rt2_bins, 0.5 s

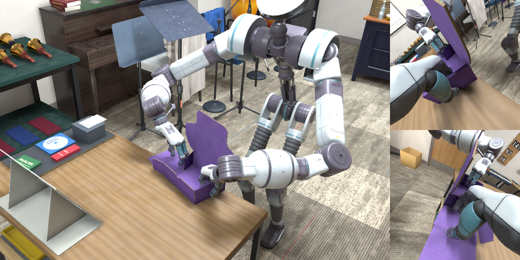R 618 -172 836, -7 8 -99, 26 96 6, 58, tips 21 18 153, 30 97 155, 6 97 155. L 710 82 829, -3 -8 -100, 34 94 -8, 3, tips 22 -49 151, 30 -73 153, 6 -72 152. Base. Camera 1692 750 1841, -68 -52 -52, -62 78 2

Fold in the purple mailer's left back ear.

0 118 170 128 133 147 129 129 128 128 128 128 128 128 128 128 128 128 128 128 128 128 128 255 128 128 128 128 128 128 128 128 128 128 128 128
